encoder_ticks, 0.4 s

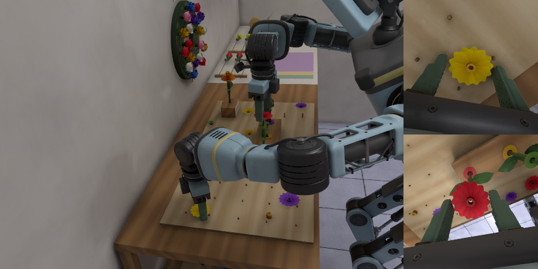R joints 134 -5 -83 77 102 -98 -82, 455 102 1007, 0 -1 -100, -25 -97 1, 50. L joints 124 44 -106 74 -84 77 -121, 609 345 823, 0 0 -100, -50 86 0, 65. Torso joints 356. Base. Camera 332 1062 1545, 28 -80 -53, -96 -26 -10
3572,1994,1098,2929,3205,927,1115,50,3459,2553,842,2893,1094,2929,672,65,356,0,0,2048

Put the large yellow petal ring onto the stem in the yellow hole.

3566,1995,1095,2931,3200,931,1115,50,3459,2553,842,2893,1094,2930,672,65,356,0,0,2048
